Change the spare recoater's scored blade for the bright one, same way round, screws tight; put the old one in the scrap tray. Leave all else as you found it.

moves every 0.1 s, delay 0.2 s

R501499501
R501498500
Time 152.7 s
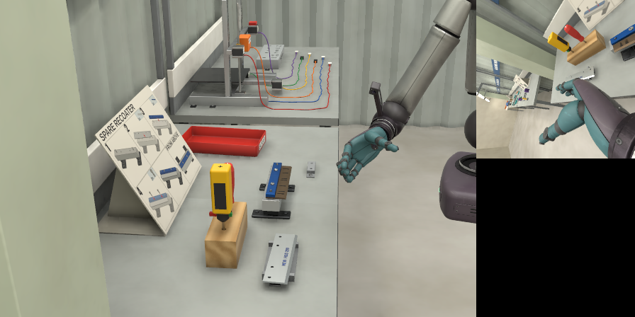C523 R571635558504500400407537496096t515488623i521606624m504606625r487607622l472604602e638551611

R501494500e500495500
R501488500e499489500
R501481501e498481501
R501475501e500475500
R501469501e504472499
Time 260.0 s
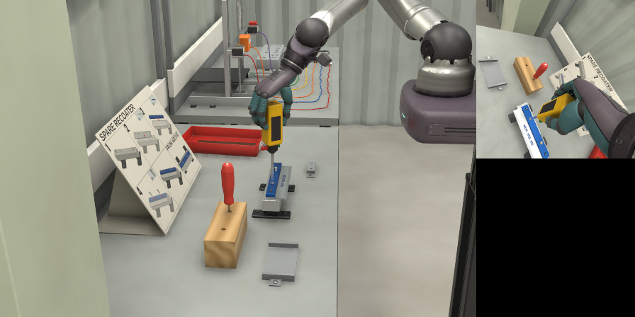C523 R519628600498600502410499456036t516520624i521571625m504571625r488571622l473568610e595554683

hold
R502510502
hold
R502510502
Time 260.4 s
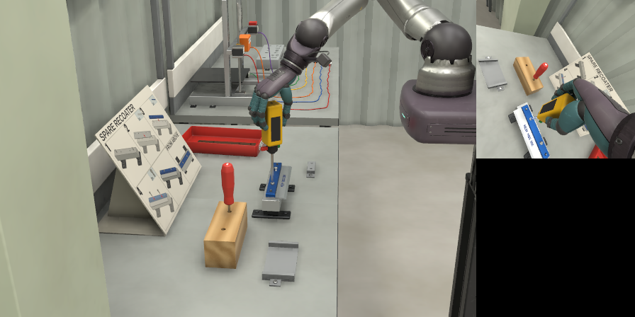C523 R519628600498600502410499456036t516520624i521571625m504571625r488571622l473568610e594554683

hold
R501510502
hold
R501510502
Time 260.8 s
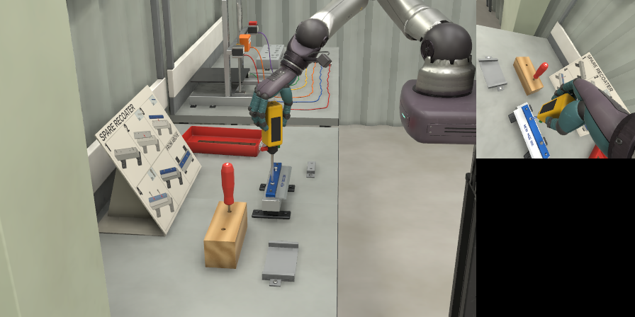C523 R519628600498600502410499456036t516520624i521571625m504571625r488571622l473568610e594555683

hold
hold
Rr500496499
Rt511532492r500495499
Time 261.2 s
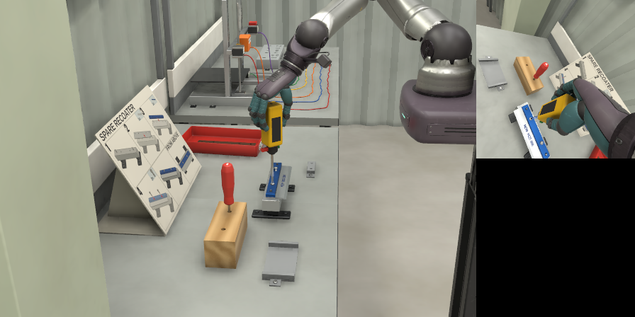C523 R520629600498600502411499455035t502518622i522565624m505572625r488576622l473568610e594555683

hold
hold
Re499497498
Rr500495499e499480491
Re499464483
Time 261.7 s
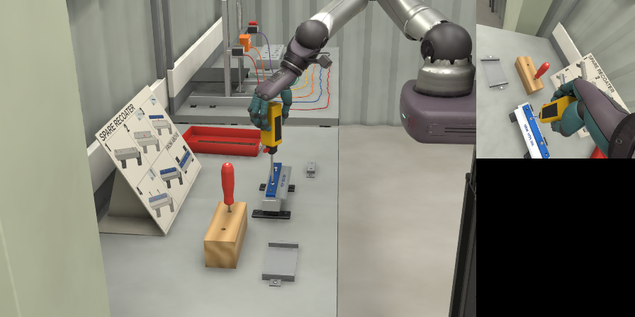C523 R519629600498600502411499455035t502518622i522565624m505572625r488576622l473568610e594555683

Re499453475
Re499450470
Re498451466
R501507502e498454464
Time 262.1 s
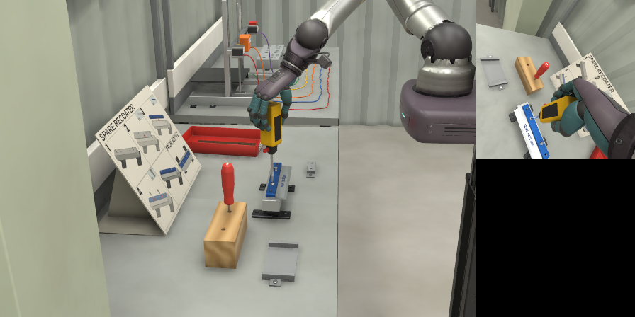C523 R519629600498600502411499455035t501519622i522565624m505572625r488577622l473568610e595541677

Re497457462
Re496461460
Re495464459
Re495468458
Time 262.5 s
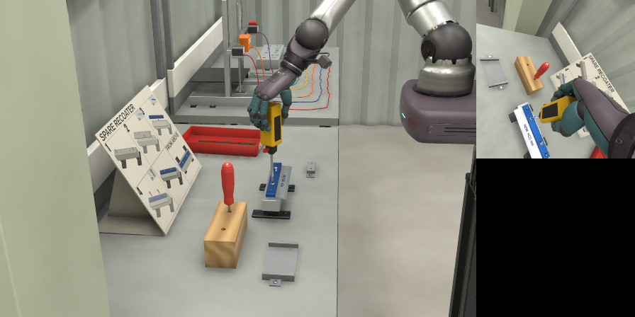C523 R519629600498600502411499455035t501519622i522565624m505572625r488577622l473568610e595526665

Re495471457
Re495475459
Re494479460
Re494482461
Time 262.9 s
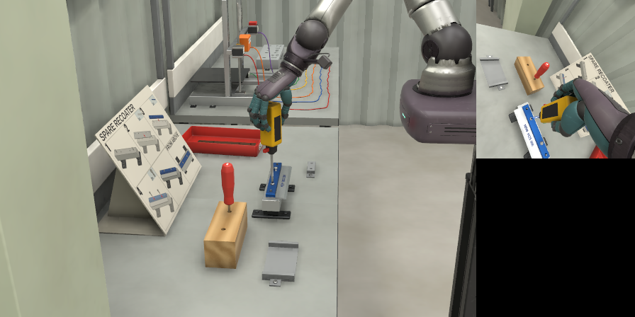C523 R519629600498600503411499455035t501519622i522565624m505572625r488577622l473568610e594515651

Re494486467
R499505504499499499500e493486461
R500503504499495499500e494486456
R500500504500490498500e496489461
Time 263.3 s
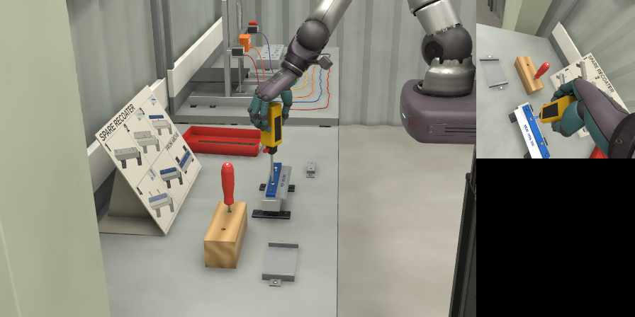C523 R520629600497600502411499454035t501519622i522565624m505573625r488577622l473568610e593509638

R501498504500487498500e497495476
R502497503500486499500e497498488
R502496503499486499500
R502496502500487500500t509531492i499486496
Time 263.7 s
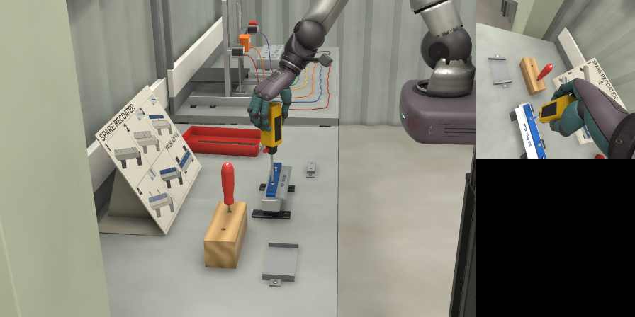C523 R520628601499600502417500444036t506519623i522568625m505573625r487576622l473568610e592506627

R502496502500487500500t506531492
R502495501500487501500
R502495501500487501500t502530492m500490497
R503494502500487500500
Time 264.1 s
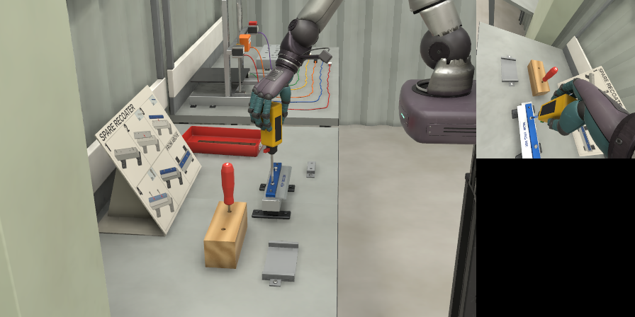C523 R520628601499600502427500432036t510520624i522569625m504573626r487575622l473568610e591506626

R503494502500487500500t501530491
R502491501500490500500
R502490501500496500500t501530492
R502486504500503500500
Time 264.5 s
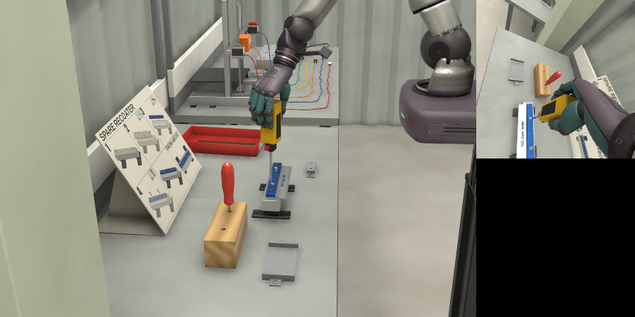C523 R520626601498600501438500422036t507520623i522569625m505573626r487576622l473568610e591506626

R502483509500508500500
R503481517500513500500
R504480526500517500500t503529492
R505485535500519500500
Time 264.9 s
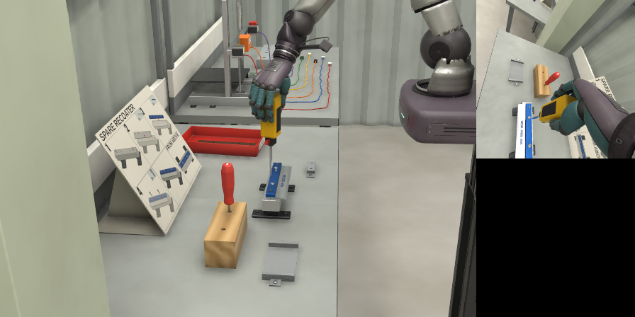C523 R521621604499600502431500428036t505520623i522568625m505573626r487576622l473568610e595504624

R505492542500520500500
R505501542500519500500
R505509538500518500500
R505512528500515500500t503529492r501495499
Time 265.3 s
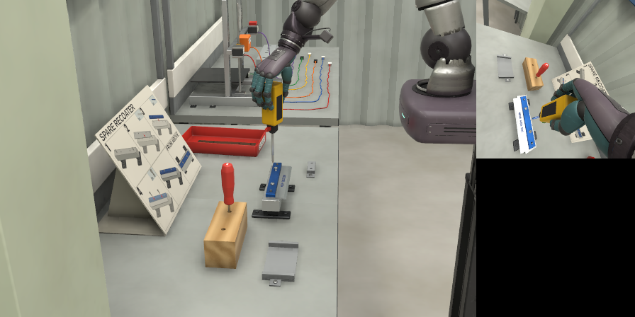C523 R522619615499600502418500442036t504520623i522568625m505573626r487576622l473568610e601502622

R504511518501512500500
R503507510
R502504505501504501500
R501501502
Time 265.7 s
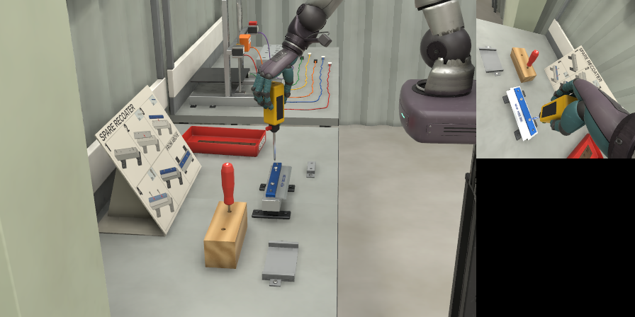C523 R523622623500600502411501455036t503520623i522568625m505573626r487577622l473568610e600502625

hold
R501499500
hold
hold
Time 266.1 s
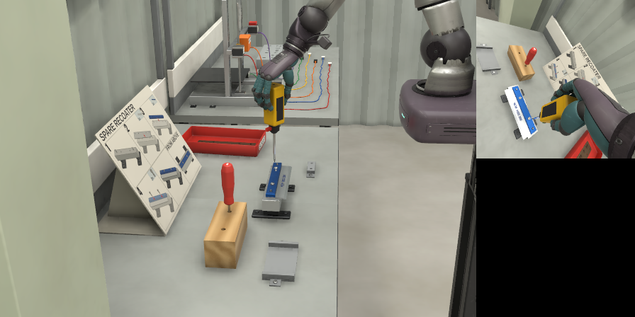C523 R523623623499600502410500456036t503520623i522568625m505573626r487577622l473568610e600502625

R503503499499500500500t503529492
R504507498498500500500
R505509498
R504509498
R503508499
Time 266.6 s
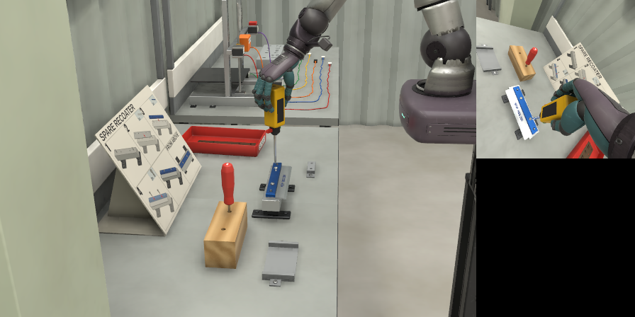C523 R523625622499600501410499456035t502520623i522567625m505574626r487577622l473568610e599503627

R502508500
R501508500
R501508500
R502509500500500500500
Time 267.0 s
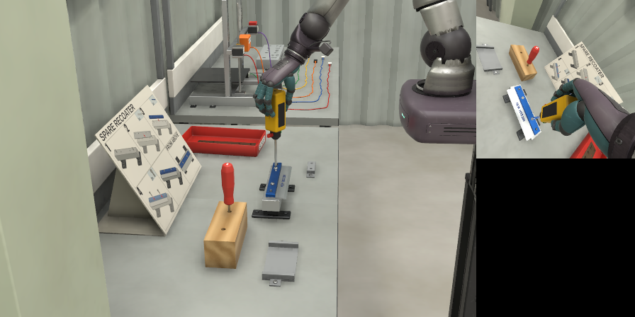C523 R523627622499600500410499456035t501520623i522567625m505573625r487577622l473568610e598504630

hold
Rt509529493i499489497r501495499
R502508500t517531493r500496499
hold
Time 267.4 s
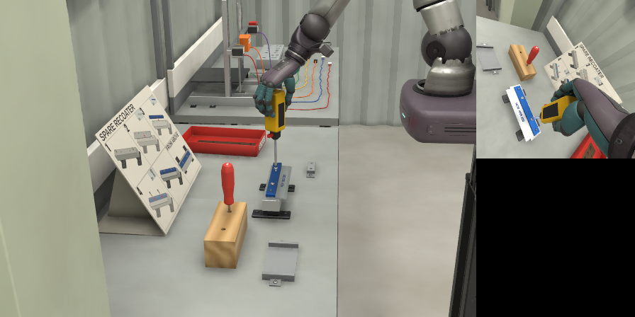C523 R523628622498600501410498456035t499520622i522566624m505573625r488578622l473568610e598504630

R502508500
hold
Rt510531492r501497500
R501509501
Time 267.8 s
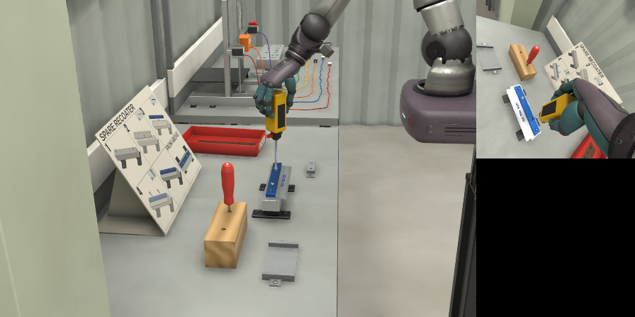C523 R524628622498600501410499456036t508520623i522569625m505573625r487576621l473568610e598505630

hold
Rr500497500
hold
hold
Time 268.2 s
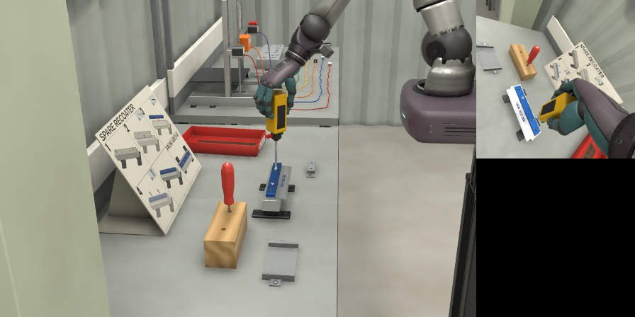C523 R524628622498600501410499456036t512520624i522570625m505573625r487574621l473568610e597505631

R502509501
Rr501497500
hold
R501509501
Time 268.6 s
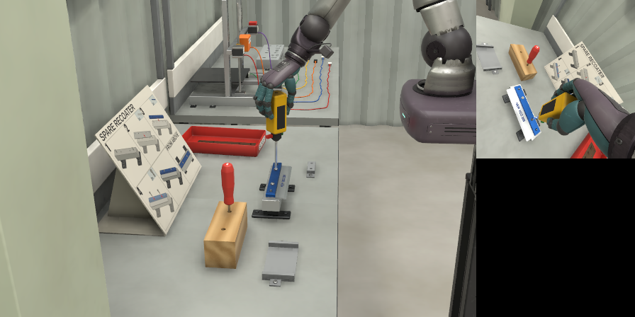C523 R524628622498600501410499456036t512520624i522570625m504573625r487574621l473568610e597505631

hold
hold
R501509501
hold
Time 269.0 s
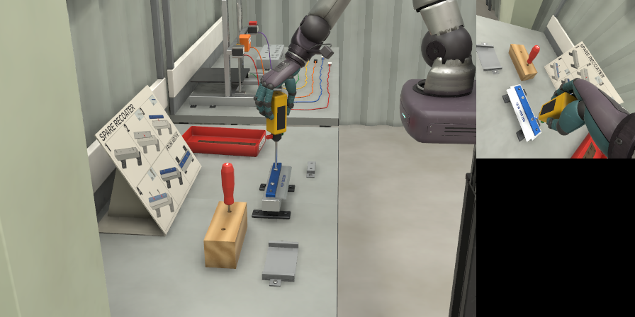C523 R524629622498600501410499456036t512520624i522570625m504573625r487574621l473568610e597505631

hold
hold
hold
hold
